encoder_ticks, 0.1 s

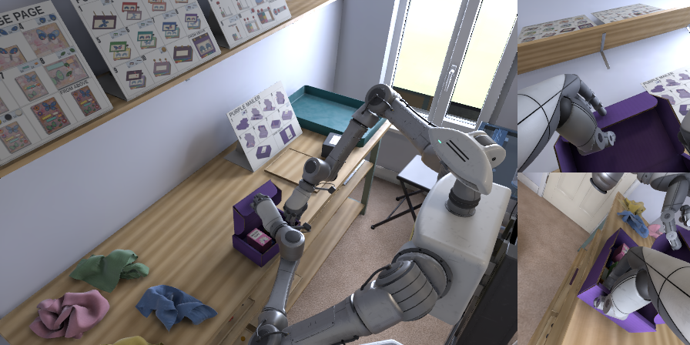R joints 91 54 -129 106 -1 5 72, 569 -117 46, 11 -2 -99, 13 99 0, 0, tips 17 41 134, 17 59 136, 7 48 68, -11 47 60. L joints 37 35 -63 108 -44 -47 103, 652 -6 180, 70 -44 -56, -59 8 -80, 17, tips 15 -29 133, 16 -78 136, 7 -47 73, -11 -45 65. Torso joints 718. Base. Camera 36 859 1172, 46 -64 -62, -82 -58 -1
3087,2664,581,3251,2034,2103,2866,0,17,41,134,17,59,136,7,48,68,-11,47,60,2470,2449,1332,3275,1548,1508,3220,17,15,-29,133,16,-78,136,7,-47,73,-11,-45,65,718,0,0,2048

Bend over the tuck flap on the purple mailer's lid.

3088,2663,579,3251,2034,2103,2867,0,22,78,114,26,21,113,7,48,68,-11,46,60,2480,2458,1323,3301,1608,1484,3189,20,14,-25,134,16,-75,133,7,-47,79,-11,-44,71,718,0,0,2048
